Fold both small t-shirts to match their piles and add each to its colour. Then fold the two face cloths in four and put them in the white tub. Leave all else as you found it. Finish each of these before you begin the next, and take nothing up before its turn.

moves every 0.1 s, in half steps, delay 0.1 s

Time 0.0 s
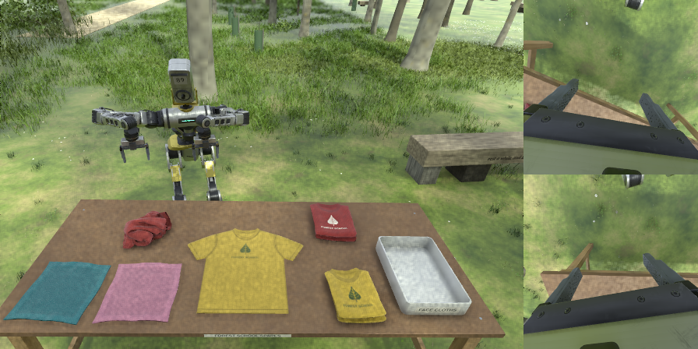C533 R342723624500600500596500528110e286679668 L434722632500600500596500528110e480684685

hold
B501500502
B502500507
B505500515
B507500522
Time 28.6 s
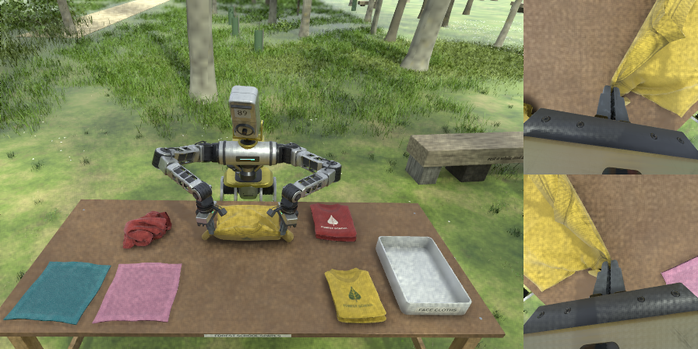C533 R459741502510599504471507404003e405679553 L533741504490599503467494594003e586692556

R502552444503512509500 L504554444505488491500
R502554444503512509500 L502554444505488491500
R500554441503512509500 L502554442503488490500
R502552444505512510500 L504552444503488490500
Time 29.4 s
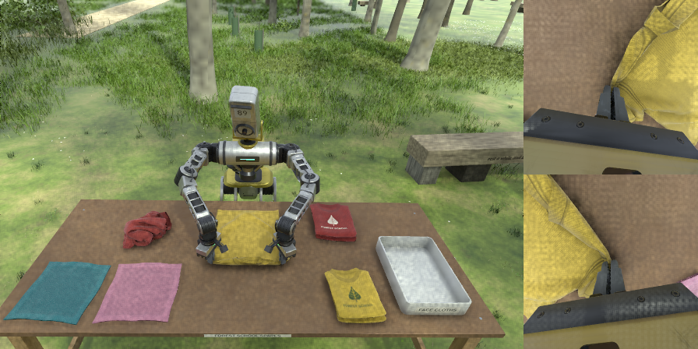C533 R460759483500600509459509409003e429694543 L534759485500600509455492589003e563701546

hold
hold
hold
hold
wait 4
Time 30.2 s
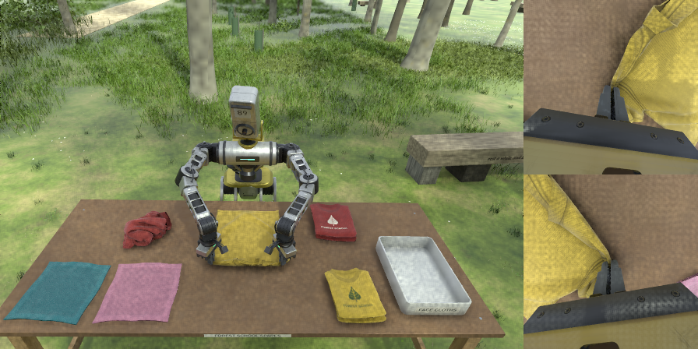C533 R460759483500600509458508410003e429694543 L534759485500600509454492589003e563701546

hold
R499500497500500500513 L503502499500500500513
R498502493497500501522 L502502494498500499522
R495498475487500500500 L504498476488500498500
R495490456477502499530 L505490460477498499508
R494468454471508499500 L508468456471492499500
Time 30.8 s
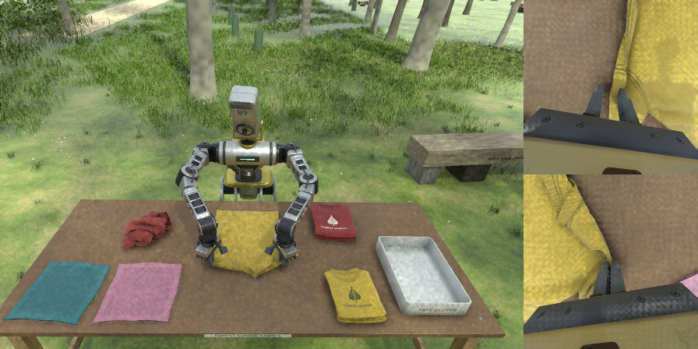C533 R459758478500600500458500409003e428693543 L535758480500600500454500589033e563700546

R499446466471514499534 L507448466470486501504
R508428496482524498500 L507432485480478502500
R517426525497530497500 L508432502492470504500
R529432547508530496500 L508440515501468504500e514464509
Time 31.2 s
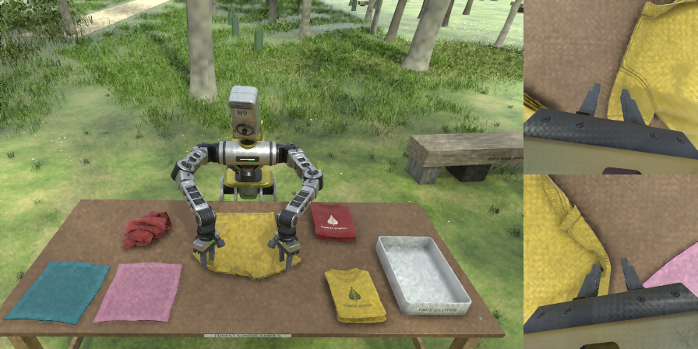C533 R460745477500599487444489418037e424684546 L536746476500599486441511580037e568694548

R537440561509528497503 L508450521505472504503e511464510
R543450569509526499500 L507460523505474504500e512472508
R542458571511526499500 L506466525503476503500e516480508
R543464573511524499500e503458518 L507468523504476501500e515486511
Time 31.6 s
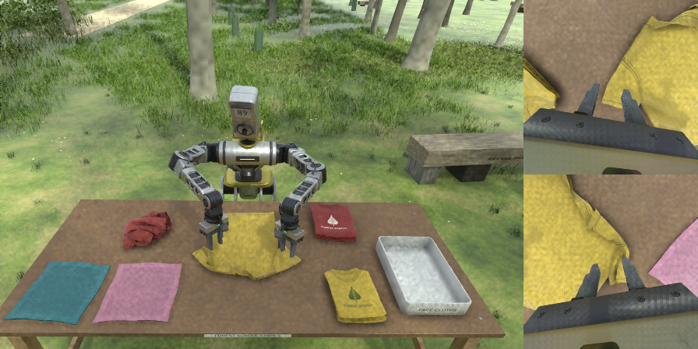C533 R467735489500600493430495428040e423674549 L538737480500599489427508568040e572688551

R547468576509524499500 L507470523506476502500e513486511
R548474579507524498500 L506474525505476504500
R548480579506526500500 L507480523503476503500
R548488577504526499500 L505484523504474501500
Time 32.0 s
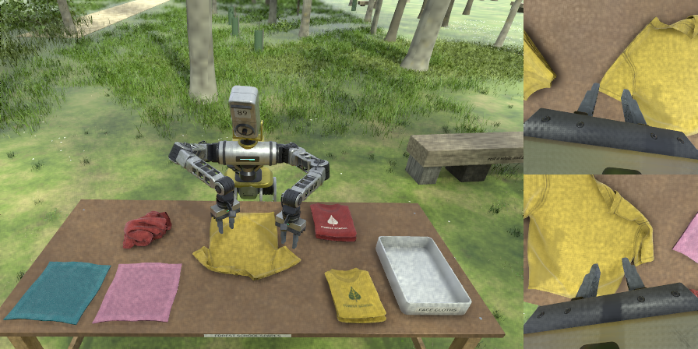C533 R479728507500600499417499444040e423666553 L539731486500600492415504552040e575685553

R550496578503526499500 L505484523504474501500
R550500578501526498500 L505486523504474501500
R550500578501526498500 L508488521504474501500
R550500578502526494500 L506490519504476501500
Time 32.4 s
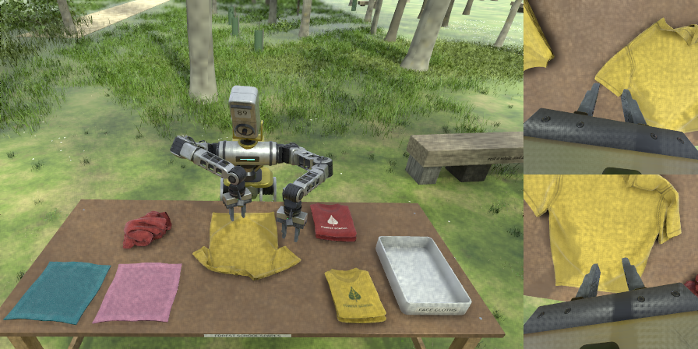C533 R488727521500600499409500459040e426661556 L540728490501600494407503537040e578683555

R550502578502524494500e519470519 L506490519504476501500
R550502578502524494500 L506490521504476501500
R552504578502524492500 L506492521504478501500
R552504578502522492500 L505494518504478501500
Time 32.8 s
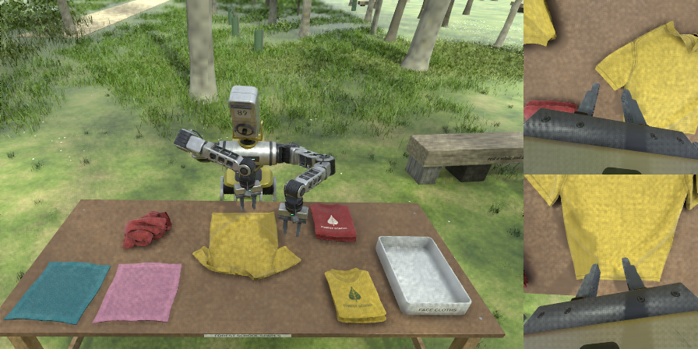C533 R499728538504600500403504476040e431655560 L542726495500600497402501520040e581682556

R550506578502522492500 L505494518502478501500
R552506578501520490500 L505496518502480501500
R549508575503520490500 L503498516502482501500
R539506559502516492500 L502500513502484501500
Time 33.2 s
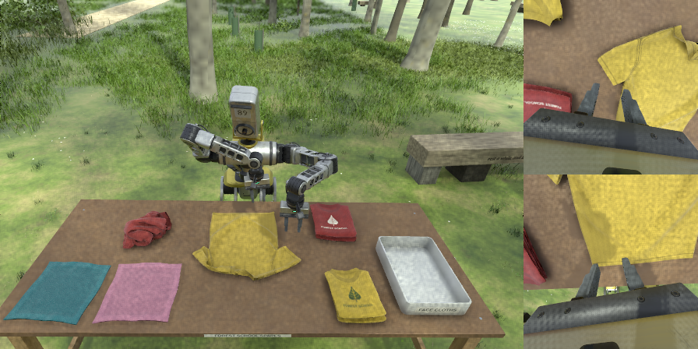C533 R510729554511599500401511491040e438650564 L543725498500600499400500505040e584681558

R529504539502510494500 L503500509502488501500
R514502521
R504502506
hold
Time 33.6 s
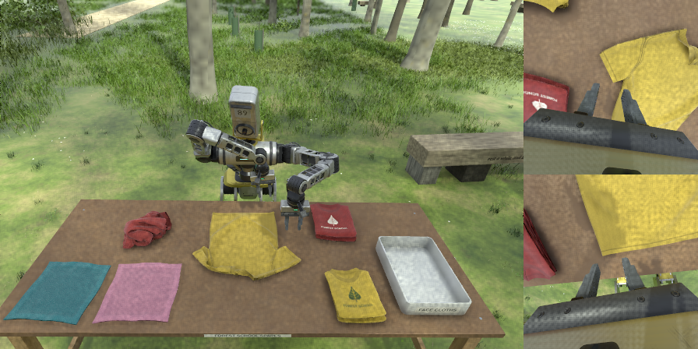C533 R515730562514599500401514498040e441649566 L543725500500600500400500497040e584681559

hold
R506506502499502502500 L498510499500492500500
R513512504501502504497 L497522497500482500497
R523526507499500508500 L496540494500472500500
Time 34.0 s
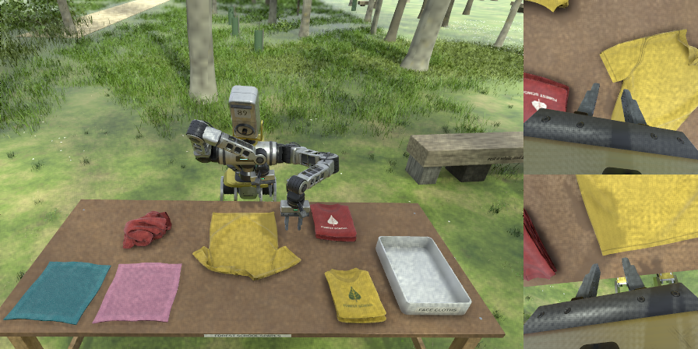C533 R517731562512599500401512498040e443649566 L543727500500600500400500491037e584682558

R526540511499500510500 L494554494500466500497
R528556511499500510500 L495572496502464501500
R525568508501500511500 L495584496502466501500
R515582505501500511497 L497594497500472500500
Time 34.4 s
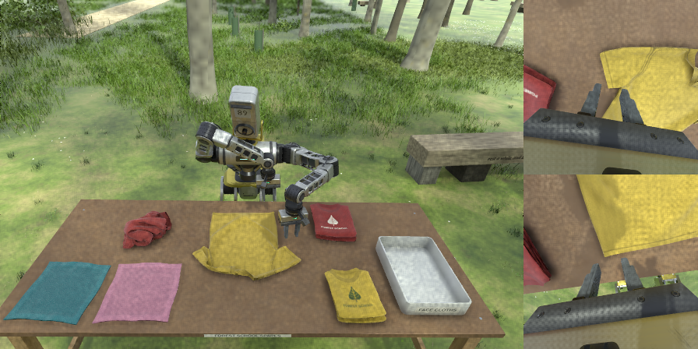C533 R522740564506600500400506498037e456653565 L542739499500600500405500470034e585688557

R508588502499500508500 L499596497498478499500
R504574501 L500578500500486500500
R502552501499500502500e520532485 L500554500500494500500
R500526500e505522485 L500526500e498504499
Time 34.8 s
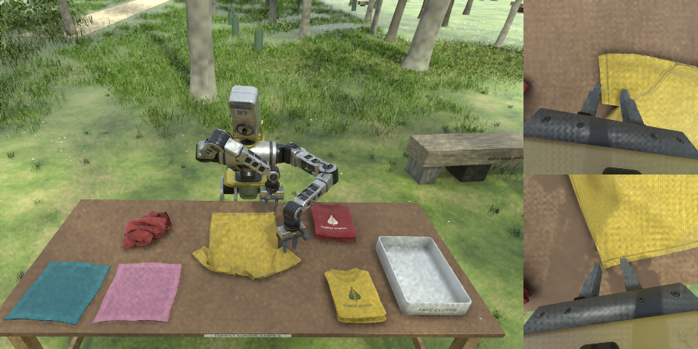C533 R524757565500600500400500498034e465661562 L542757499500600501410500456034e585695555

R500510500
R500500500 L500498500
hold
hold
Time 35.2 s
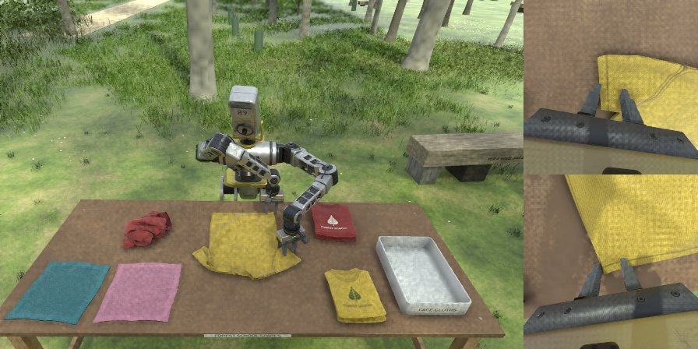C533 R523759565500600500400500498034e465662561 L542759499500600500410500456034e585694555

R500502500 L500504500
R500506500 L500506500
R500508500 L500508500
R500506500 L500508500
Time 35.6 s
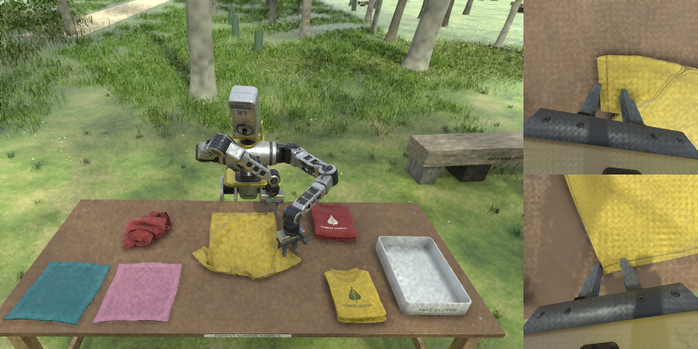C533 R523760565500600500400500498034e465662561 L542760498500600500410500456034e585695555

R500506500 L500508500
R500508500 L500508500
R500508500 L500508500
R500508500 L500508500
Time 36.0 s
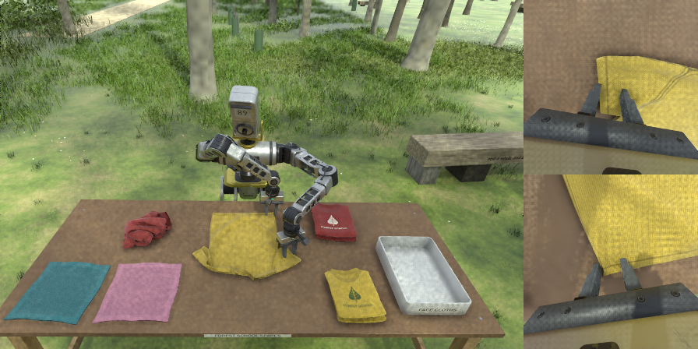C533 R523762565500600500400500498034e466663561 L542762498500600500410500456034e585695555

R500508500 L500508500
R498508499500500500490 L500510500500498500490
R496510499500500500490 L496510499500498500490
R494508500500500500490 L494510498502500501490
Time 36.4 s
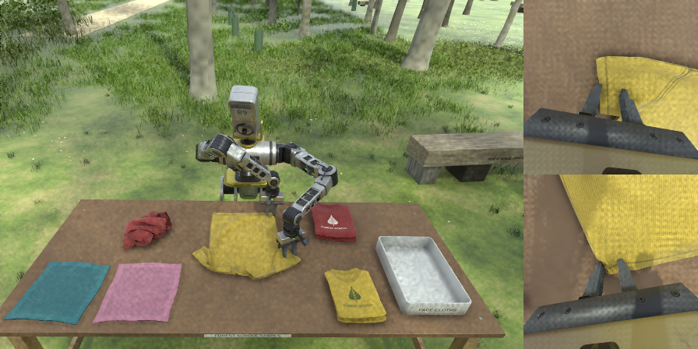C533 R523762565500600500400500498024e466663561 L541762498500600500410500456024e584696555

R492508499 L492508498502500501492
R490506499500500500490 L490508497500500500490
R490506499500500500495 L490510497500500500493
R490506499500500500495 L493508496502500501494
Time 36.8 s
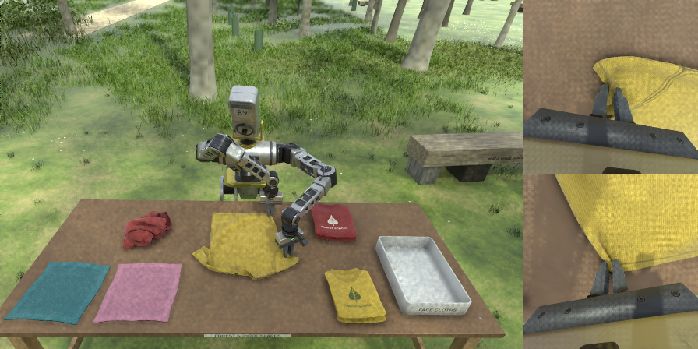C533 R522762565500600500400500498010e465662561 L540762498500600500410500456009e583696554

R487506500500500500495 L491508495502500501495
R489506501 L490508497
hold
R494508500 L498510499
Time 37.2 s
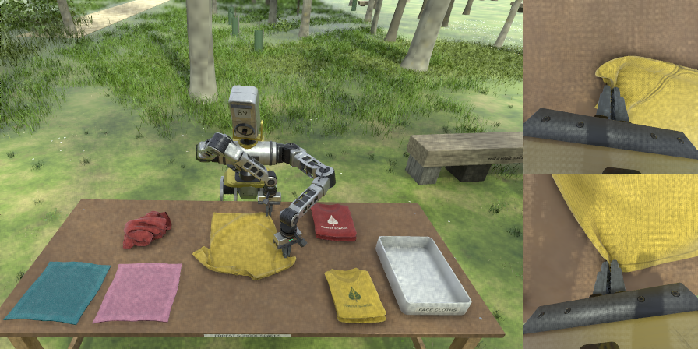C533 R520762565500600499400500499003e464662561 L538762497500600500410500456004e582696553

L498510499500500500490
R496506501
hold
hold
R496502499503498499500 L497496501499504502500
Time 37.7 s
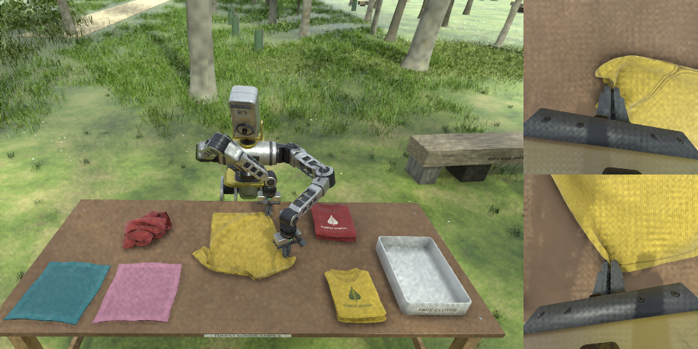C533 R520762565500600499400500498003e464662561 L538762497500600500410500456003e581696553

R496496499502498494500 L496480501497510501500
R496488501502500488500 L489460501494514500500
R495480503501500484500 L483446501490518499500
R494478500502500482500 L477446499488520498500
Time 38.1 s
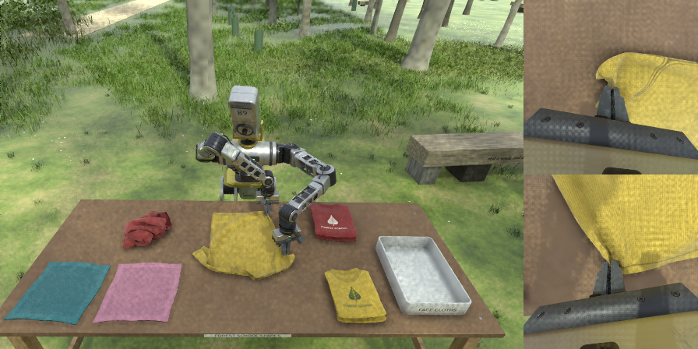C533 R519760565508600501400508498003e458660560 L536755497500600495407498464003e582692554

R492480499502498482500 L472452497490522499500
R490484499500500481500 L461458498488522498500
R486486498500500481500 L454464500489522496500
R484488499502500482500 L449470500490522492500
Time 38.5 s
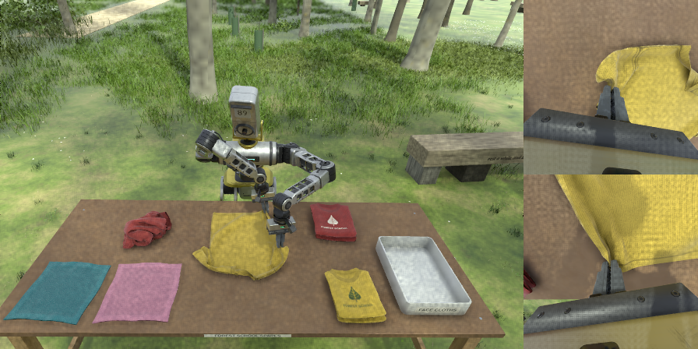C533 R517756564522598501402522498003e449656560 L528745497501599487402498480003e580688554

R482488498502500482500 L446474497490522492500
R481492500500500481500 L444480498492522491500
R481494500500500481500 L441486500494520492500
R479498499500500481500 L442496498497522491500
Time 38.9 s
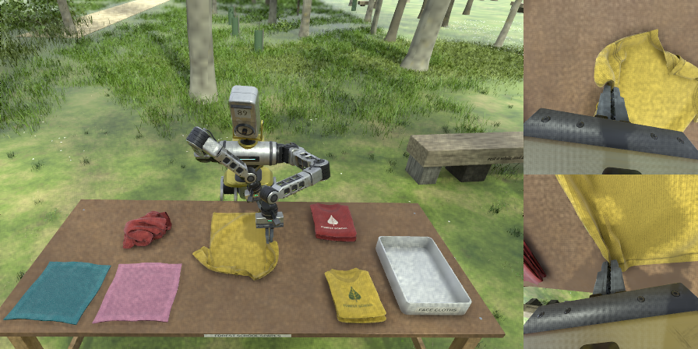C533 R512754564537593501407537498003e440654561 L515741497505598480400504497003e571685551

R479500499501500479500 L442504498499522489500
R479504499501500479500 L444514498502522488500
R479506499502500480500 L446522499502522486500
R481508500502500480500 L448526500502522488500
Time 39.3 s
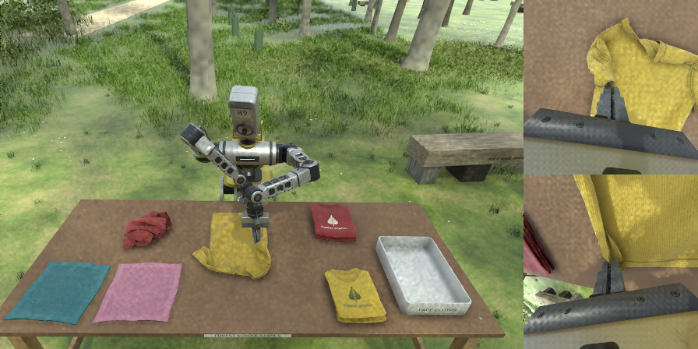C533 R508754564549587502413549498003e434652563 L504743496510598480401512512003e559685548

R482510503502500480500e555460545 L448530498502520488500
R483510501501500479500e554472535 L452534499501520490500
R484508497499500477500e499508491 L454540500503520490500
R489510496499500477500e440542451 L460546500503518490500
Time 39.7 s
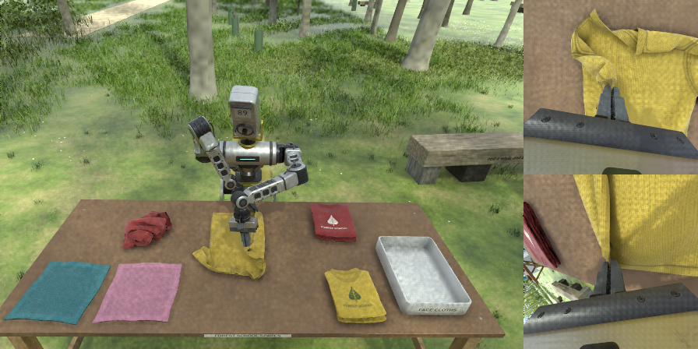C533 R504757564564577502423564498003e441647567 L493751496515597480406520528003e546689546

R489516501502500482500e415562438 L465548499502516492500
R489516501500500487500e431556454 L475540498501512496500
R493512502499500491500e458538476 L485528499501508498500
R497506501499500496500e482518490 L494514500
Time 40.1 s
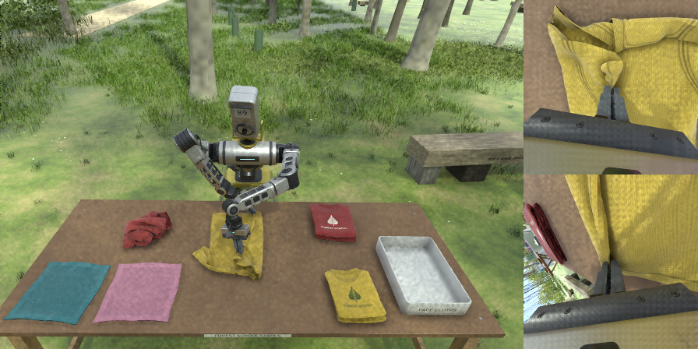C533 R503759564570571502429570499003e427658558 L488759496517597480409523535003e539694546

hold
hold
L500500500
hold
R500500500500500500513 L498500499501500498513
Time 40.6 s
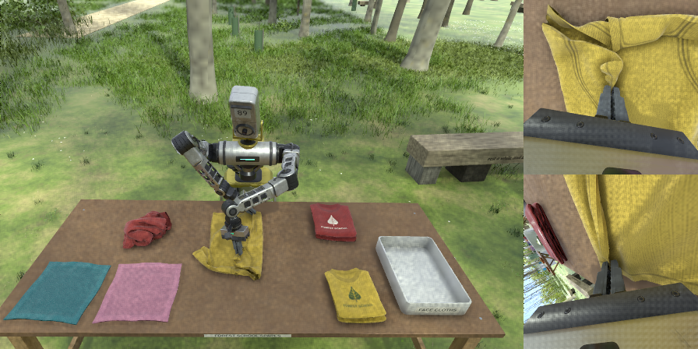C533 R503759564570571502429570499003e426659558 L488759496517597480409523535003e539695546

R496496499 L494500500
R487490500500500500520 L484500503499500502510
R465488499500500500500e430510509 L460492506498494506500
R446482497499500502500e394516522 L437480511499490510504
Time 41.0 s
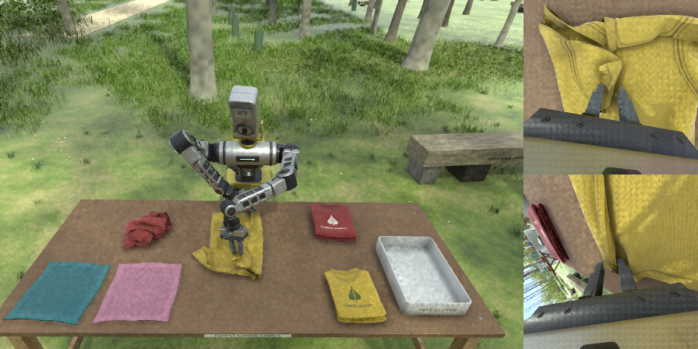C533 R498757564571571502429571499026e419659559 L482758497515597480408521532030e535695546

R444458496499500510500e407484552 L443454515498484514500
R451438496499500523500e442448576 L467430518496482518500
R446434493498500531500e455442586 L495422522499482516500
R434440489500500532503 L512430527503484511500
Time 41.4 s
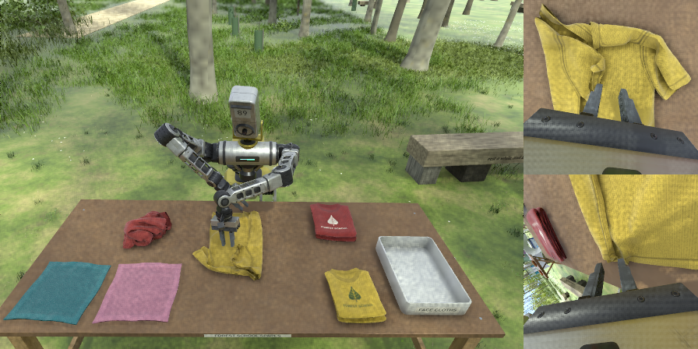C533 R487746563560580501420560498026e403652573 L476746501507598480403512522030e535689547

R427446486501500530500e436490574 L528440530506486508500
R421452483499498529500e426516558 L540446532508488507503
R417458477499500527500e425536543 L546452534511488506500
R414462472499500527497e433546531 L546456538511490506500
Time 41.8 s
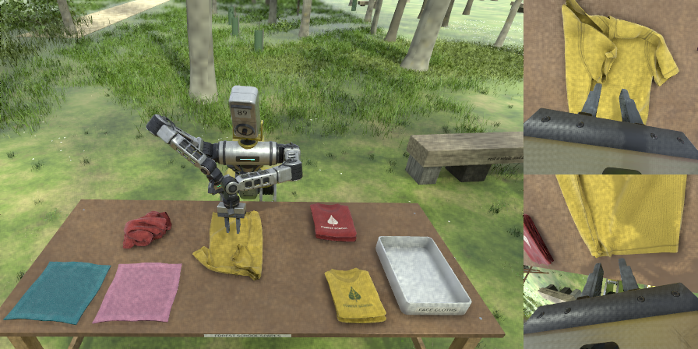C533 R469735559541591502409541498029e389654586 L485733508503599487401505512033e546682548

R417466464499500529500e447548514 L544460546511490506500
R420470455499500529496e464544501 L537468554513490506500
R432478438497502528500e485534480 L519478563513490506500e541482511
R447486424496502526500e502528461 L505486569511490506500
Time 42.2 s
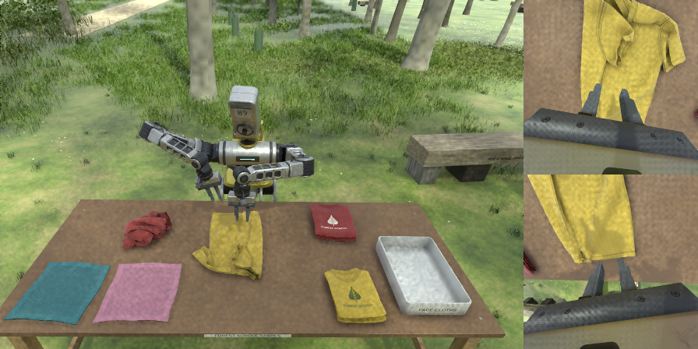C533 R453729549522597500403522498025e380664587 L491727521499600494400499505033e558678550

R462492412494502523500e515524448 L499490567507492504500
R471494408496500520497 L498492563507492504500
R477496408495500515500 L497494560505494504500
R482496408494500513500 L498496558505496504500
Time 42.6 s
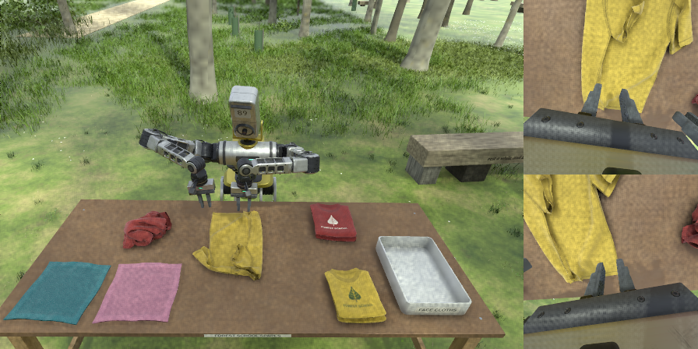C533 R448728532511599498401511497022e385666577 L491725532496600498400496500033e563676551

R486498407492502510500 L498498556505496504500
R493498407493502508497 L497498554
R501500406491500508500 L491500552503498505500
R512504407490500505500e555498455 L484502549500500506500
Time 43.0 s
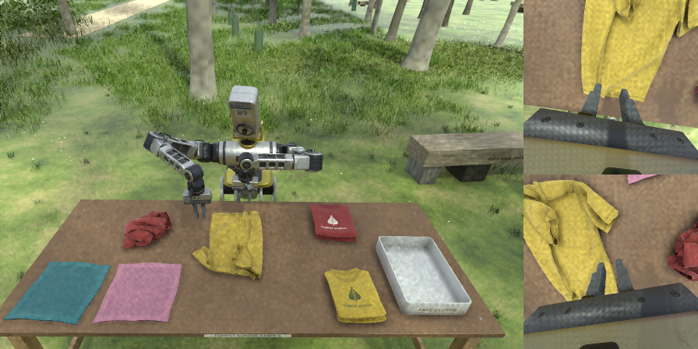C533 R446728510503600493400503498019e394666568 L490725545493600500400493497033e565675553

R525508411488500504500 L469504544500500506500
R536512415486500504496 L451506539500500506500
R547516421487500502500 L441508533500500506500
R553518427487500502500 L438508528500500506500
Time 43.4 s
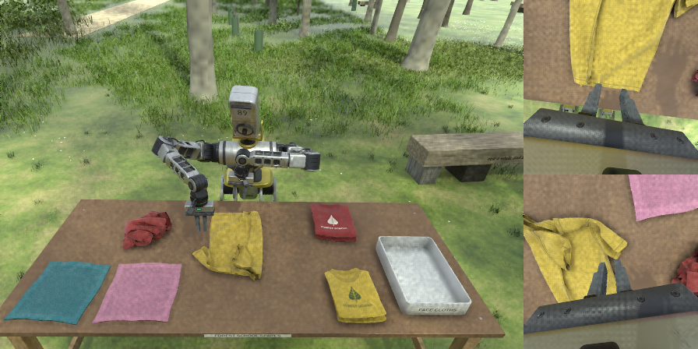C533 R454731493501599485400501498015e406668558 L479726553489599500401489498033e559674552

R548516444487500500500 L449508521501500504500
R533512463490500499500 L464506513
R517506480 L481504506
hold
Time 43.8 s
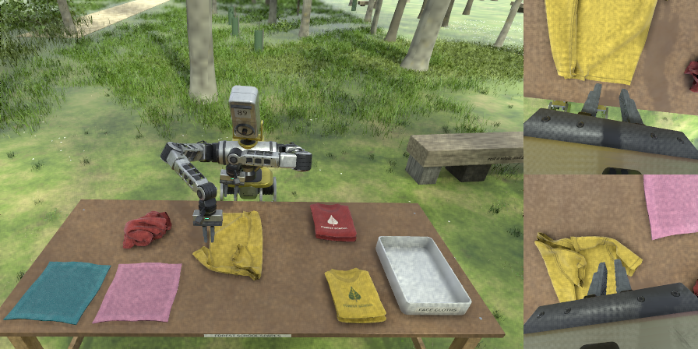C533 R459733486501598480400500498015e415670553 L473727556487599500401487497033e552674551

hold
hold
R516500501
R533500502499500497497
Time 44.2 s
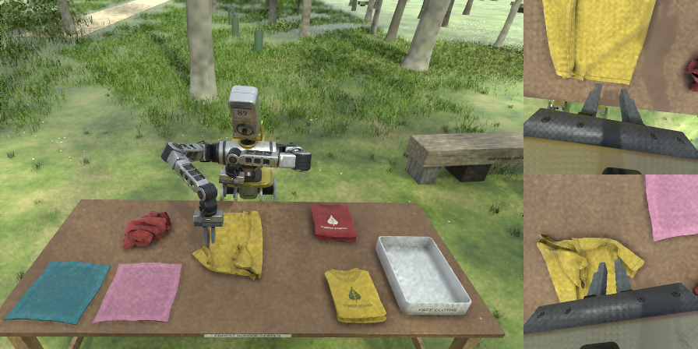C533 R461733486501598479400501497015e415670553 L473727556487599500401487497033e552674551

R549504505500500494500
R559508507501500492500
R564514504501500492500
R566518505500500494500
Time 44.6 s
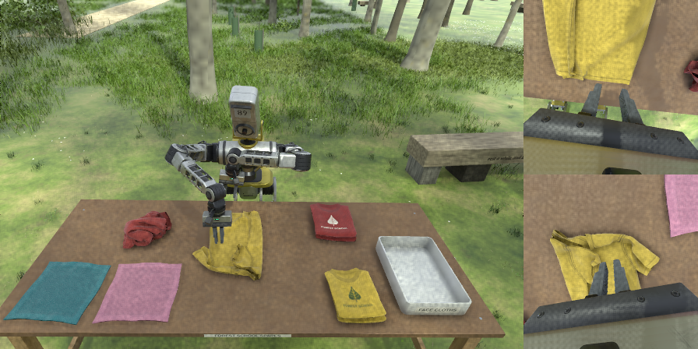C533 R473734487506598479400505497012e421672551 L473727556487599500401487497033e552674551

R561522505500500494500
R559528507500500494503
R557530506e537512491
R554534507499500497497e539512492
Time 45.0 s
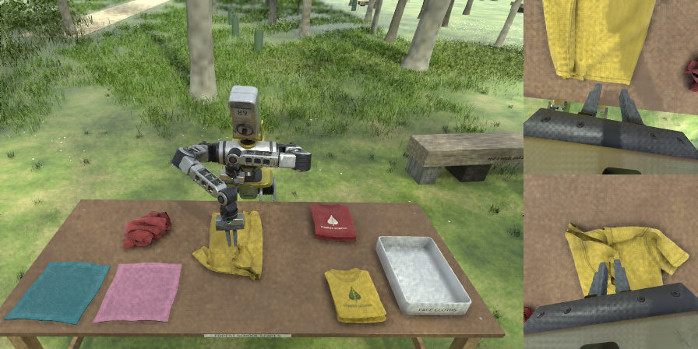C533 R487741488510597479400509498015e429674548 L473727556487599500401487497033e552674551

R551540506e537516491
R542546506e535520490
R536552506
R525554506 L500500500
